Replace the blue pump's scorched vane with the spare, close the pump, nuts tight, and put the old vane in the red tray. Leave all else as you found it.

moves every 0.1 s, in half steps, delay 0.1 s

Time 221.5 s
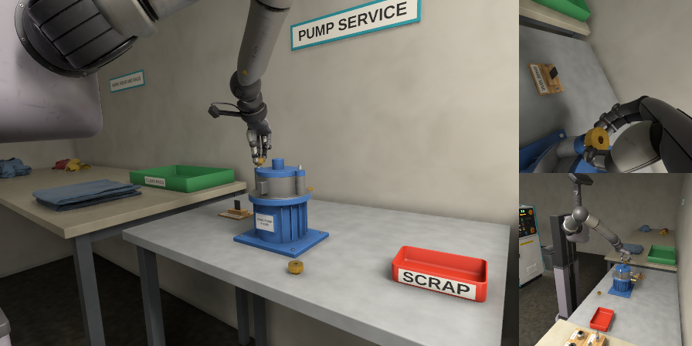C509 R497521450501600500531500595022t513522604i521557605m505557605r492536547e508434368

R499498498500500500500
hold
R499492498
R500482500
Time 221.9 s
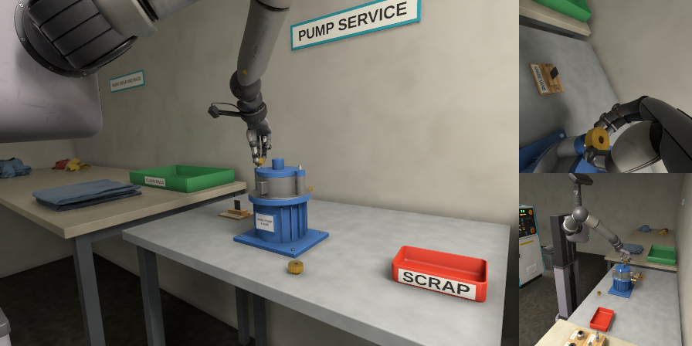C509 R497521450501600500530500595022t513522604i521557605m505557605r492537547e508434368

R492472496501504502500
R480468492501508502500
R454480481501512502500t503523492
R425504470500514500500
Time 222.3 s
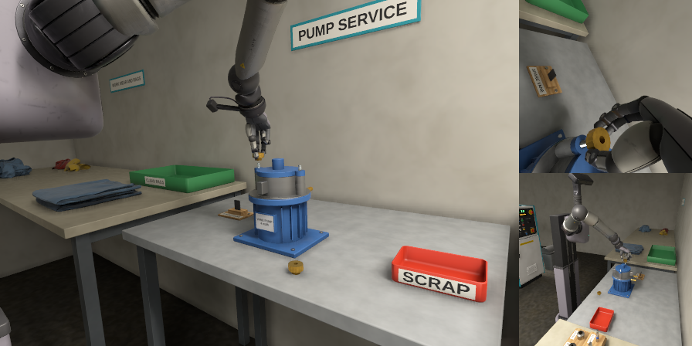C509 R496517449500600500533500595022t510523604i521557605m505558605r492537547e507432367

R406536464500516500500
R401568463500514500500
R408590465500512500500e516572562
R419606470500510500500e515590571
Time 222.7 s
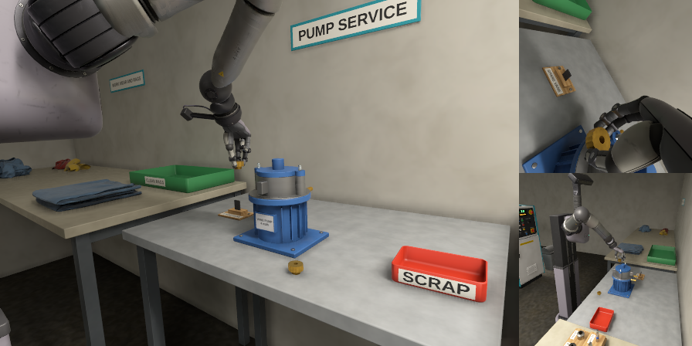C509 R482524443500600500540500591022t511523604i521557605m505558605r492537547e508434370

R428616473500510500500
R435622475501508502500t504523492m500488495
R443624479503508501500
R449626481502508499500
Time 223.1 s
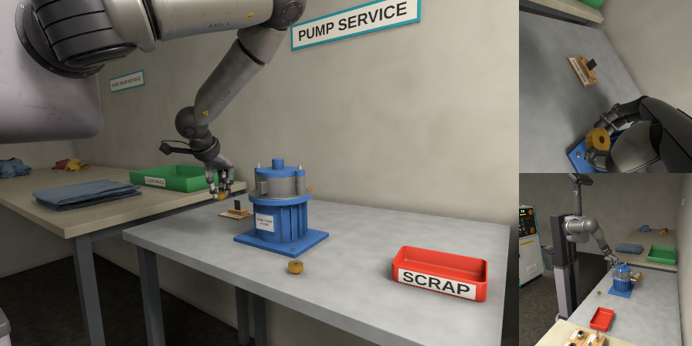C509 R471543438500600500546500589022t512523604i521557605m506558605r492537547e509450383

R459618484500508500500e478614549
R471600488500508500500e481596532
R483576493
R492554496
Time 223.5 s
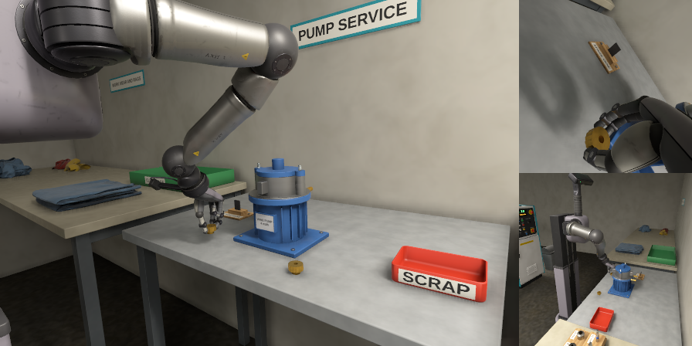C509 R464563436500600500550500587023t513523604i521557605m506558605r492537547e506468392

R496534499
R497518499
Rt503523492i497488496
hold
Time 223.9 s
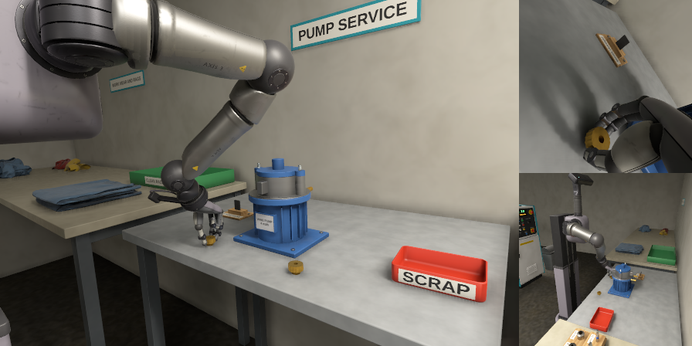C509 R464569435500600500550500586023t513523604i521557605m506558605r492537547e504475393

hold
R498500501500502500500t502518494i499491497m499492497
Rt500506498i500497499m500497499
Rt499499500i500501500m500501500
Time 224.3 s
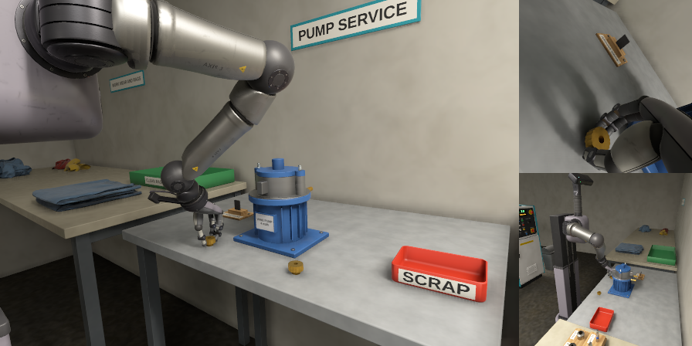C509 R464569435500600500551500586023t514522604i520557605m505557605r492537547e504475393

R498496501t499498500i500502500m501502500
R500482500t500497500i500503500m500504500
R500464500t500497500i500504500m500504500
R503440501503508503500t500492500i500507500m500508500r500498503
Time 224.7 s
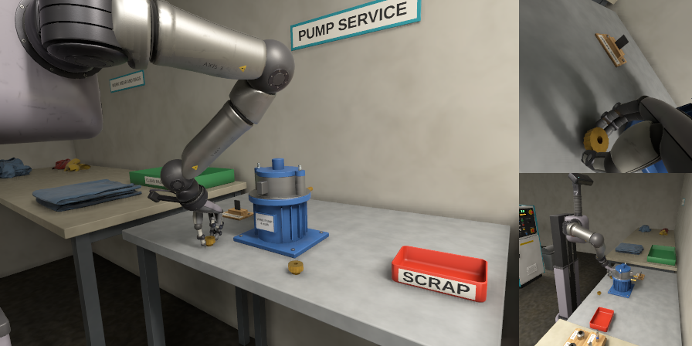C509 R464567435500600500551500586029t513519604i520560605m505561605r492537547e504475393

R505420503507518508500m500505500r500498505e522454470
R513396506511528515500t500495500r500498506e529442453
R521380512514536518500r500499505
R533370517517540520500
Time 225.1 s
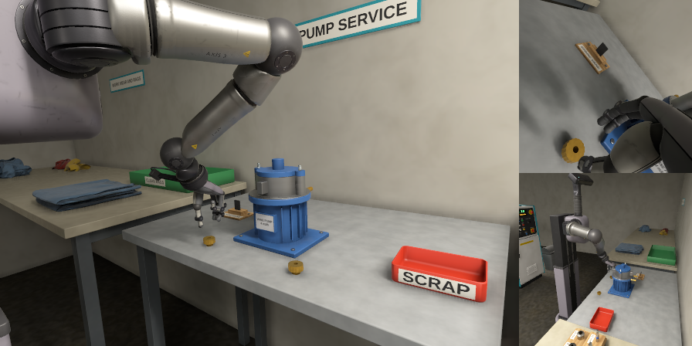C509 R465554436495600505560499580042t513512604i520566605m505566605r492534553e508467389

R543370522520542521500r500500502e524436420
R552374525521544520500e521446415
R561378526525546519500
R571384525527550518500
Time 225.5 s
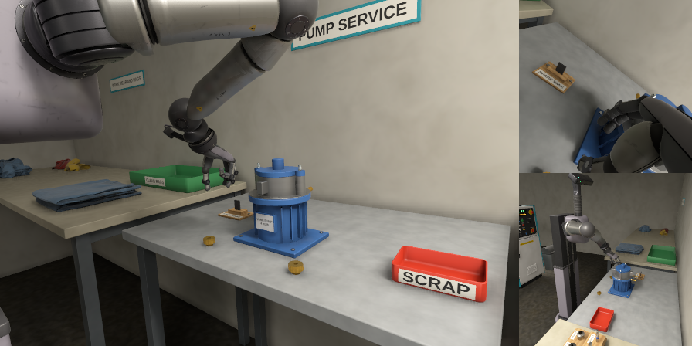C509 R471535440486598516575500566043t513512604i520567605m505566605r492534555e512456377

R580392524531554517500
R591404521537562517500
R601418513545570515500
R610448495556584509500
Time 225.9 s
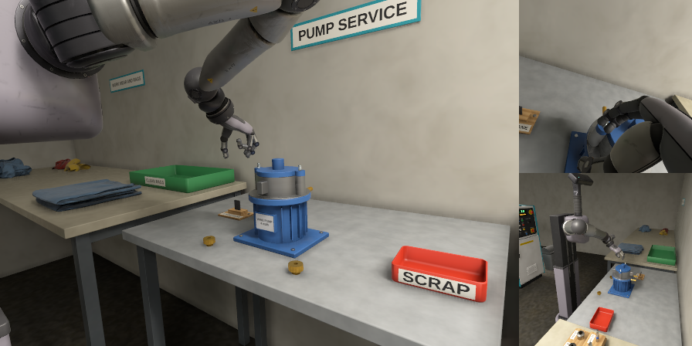C509 R486515445485590541594500535043t513512604i520567605m505566605r492534555e514450364

R611480478561590505500e508546460
R597516462549572501500
R575540454529544499500
R544552462
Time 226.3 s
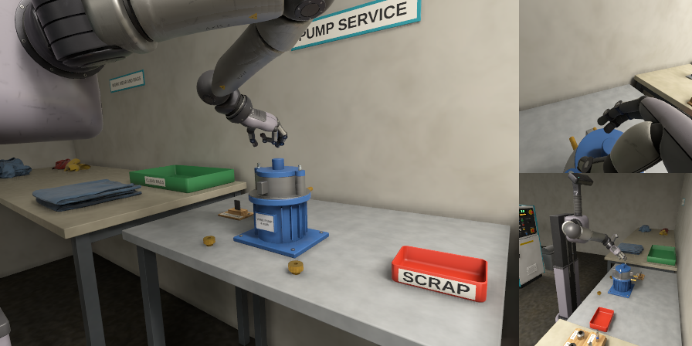C509 R505511442507573568600500490043t513512604i520567605m505566605r492534555e515456355

R522552476
R506548492502502499500
R499542498
R496528501
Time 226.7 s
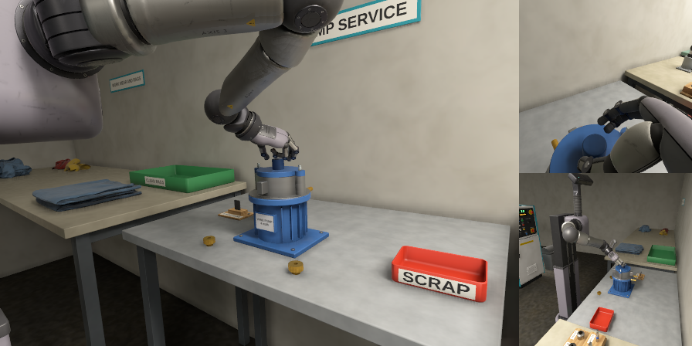C509 R510520438511571570599500485043t513512604i520567605m505566605r492534555e515461352

R498514501
hold
hold
hold
Rt500504500i500496500m500496500
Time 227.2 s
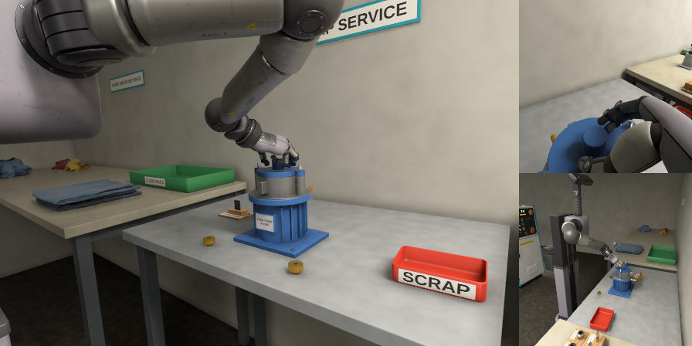C509 R510523438511570570599500485043t513512604i520567605m505566605r492534555e515462353

Rt500505500i500495500
Rt500505500i500495500m500495500
Rt500504500i500495500m500496500
Rt500504500i500495500m500496500
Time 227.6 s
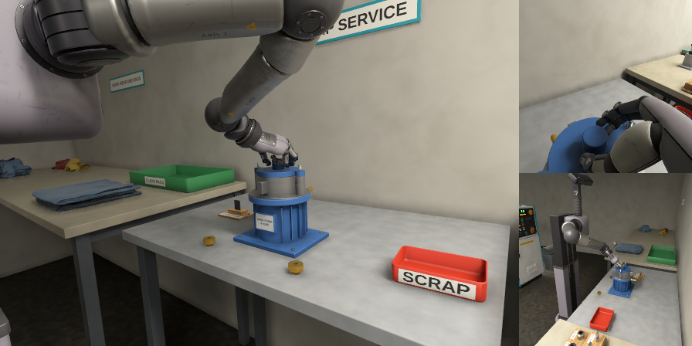C509 R510523438510571570599500485033t513516604i520562605m505562605r492534555e515462353

Rt500504500i500496500m500496500
Rt500504500i500495500m500496500
Rt500499500i499500500m500496500
Rt500501500i500499500m499500500
Rt500508498i499497499m500498499r500500499
Rt501515496i499494498m500496498r500500497
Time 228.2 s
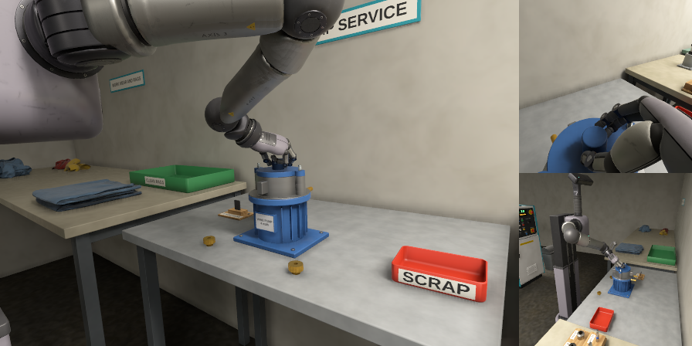C509 R510522438511570570599500485027t513518605i520558605m505557605r492534555e515462353

Rt501517496i499492498m500494498
R498496501t501515496m500494498
R498484501i499492498m500493498r500500498
R498472501r500500498
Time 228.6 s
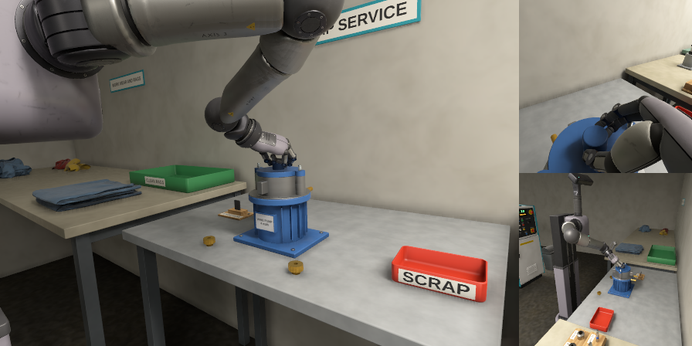C509 R510522438510571570599500485024t513521604i520557605m505557605r492534552e515462353

R498458501r500500498
R496454499
R487452504t502515496r500500498
R474456511
